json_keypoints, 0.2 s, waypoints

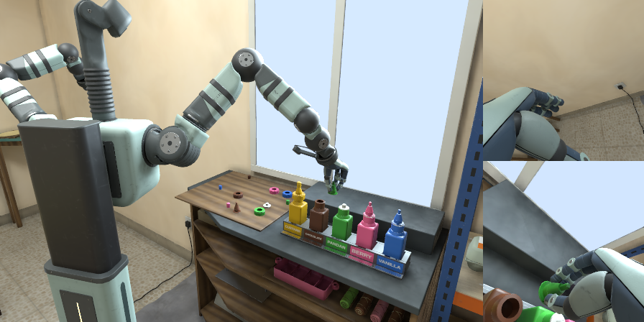R 269 -640 190, 0 0 -100, 74 -67 0, 13, tips 12 26 104, 20 51 106, 5 51 105, -9 36 47. L 440 330 394, 0 0 -100, -99 -17 0, 81, tips 13 10 103, 18 -89 104, 3 -89 105, -11 -90 102. Base. Camera -691 -614 593, 91 26 -32, 27 -96 -2
{"right": {"points": [268.9, -640.1, 309.7, 256.6, -628.7, 189.7, 280.9, -650.6, 189.6], "thumb": [12.5, 25.6, 104.4], "index": [20.5, 50.6, 105.9], "middle": [5.0, 51.3, 105.3], "ring": [-8.6, 35.8, 47.2]}, "left": {"points": [440.4, 329.4, 514.3, 390.8, 321.3, 394.3, 489.9, 338.2, 394.4], "thumb": [12.6, 10.3, 103.3], "index": [17.7, -89.0, 104.3], "middle": [3.4, -89.5, 105.3], "ring": [-10.6, -90.1, 102.1]}, "base": [0.0, 0.0, 0.000]}

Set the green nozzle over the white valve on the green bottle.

{"right": {"points": [240.3, -665.4, 306.4, 232.8, -658.3, 186.4, 247.7, -671.6, 186.4], "thumb": [13.2, 35.9, 102.2], "index": [19.3, 44.8, 104.1], "middle": [4.6, 47.9, 104.0], "ring": [-8.6, 35.8, 47.1]}, "left": {"points": [440.5, 329.3, 514.3, 390.9, 321.0, 394.3, 490.0, 338.0, 394.3]}}
